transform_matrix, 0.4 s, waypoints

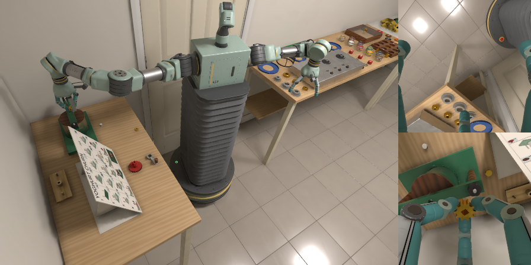R 61 -769 273, 0 0 -100, 78 -62 0, 19, tips 0 -18 146, 15 9 147, -14 9 146. L 241 440 286, 1 0 -100, 0 -100 0, 142, tips 0 82 147, 71 -41 147, -71 -41 147. Base. Camera 1095 -564 1113, -62 28 -73, 34 94 7
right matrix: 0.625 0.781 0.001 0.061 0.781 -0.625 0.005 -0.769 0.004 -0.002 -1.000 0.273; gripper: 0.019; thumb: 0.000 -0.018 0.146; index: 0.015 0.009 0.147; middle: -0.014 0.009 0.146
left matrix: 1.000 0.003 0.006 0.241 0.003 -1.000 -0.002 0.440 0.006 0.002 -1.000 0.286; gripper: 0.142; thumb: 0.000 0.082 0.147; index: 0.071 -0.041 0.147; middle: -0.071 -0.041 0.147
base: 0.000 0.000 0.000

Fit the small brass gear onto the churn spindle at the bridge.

right matrix: 0.788 0.616 -0.003 -0.027 0.616 -0.788 0.001 -0.812 -0.002 -0.003 -1.000 0.261; gripper: 0.004; thumb: 0.000 -0.004 0.139; index: -0.003 -0.002 0.136; middle: 0.003 -0.001 0.136
left matrix: 1.000 0.003 0.006 0.241 0.003 -1.000 -0.003 0.440 0.006 0.003 -1.000 0.287
